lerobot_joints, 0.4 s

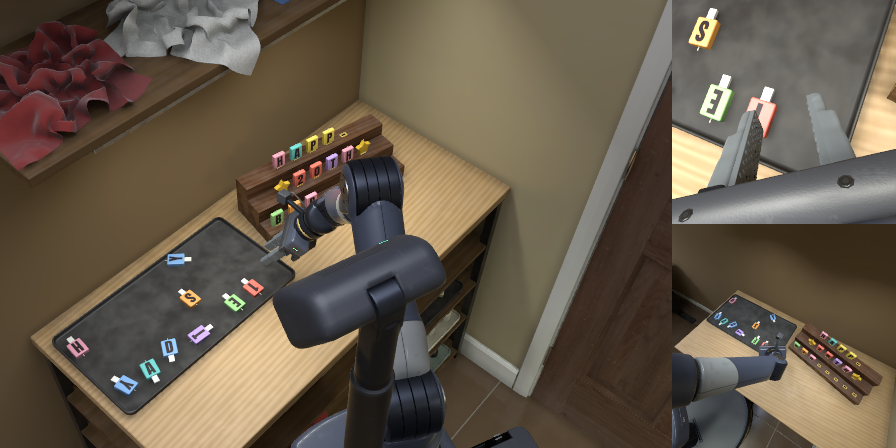R joints 12 55 82 60 48 69, 611 32 90, 31 59 -75, 84 -54 -7, 37. Torso joints 536. Base. Camera -463 421 1461, 59 -31 -74, -42 -91 4
{"j1.pos": 11.6, "j2.pos": 55.3, "j3.pos": 81.5, "j4.pos": 59.6, "j5.pos": 47.7, "j6.pos": 68.6, "grip.pos": 34, "t1.pos": 535.9, "forward.pos": 0.0, "left.pos": 0.0, "turn_left.pos": 0.0}

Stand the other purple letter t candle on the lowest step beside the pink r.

{"j1.pos": -3.2, "j2.pos": 53.1, "j3.pos": 78.5, "j4.pos": 31.2, "j5.pos": 49.7, "j6.pos": 85.3, "grip.pos": 34, "t1.pos": 535.8, "forward.pos": 0.0, "left.pos": 0.0, "turn_left.pos": 0.0}
